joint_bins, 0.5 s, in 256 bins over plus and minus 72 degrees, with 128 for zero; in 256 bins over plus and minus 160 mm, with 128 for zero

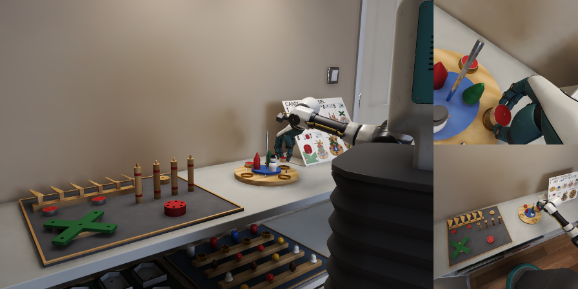R joints 18 35 86 17 -70 29, 513 -504 886, 0 -1 -100, 87 -50 1, 31, tips 15 23 124, 24 69 126, 6 69 126, -10 43 56, -22 42 51. Torso joints 377. Base. Camera -31 730 1205, 56 -80 -20, -82 -57 0

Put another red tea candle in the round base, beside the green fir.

128 127 126 127 131 128 43 128 128 128 128 128 128 128 128 128 128 128 128 128 128 128 128 128 128 128
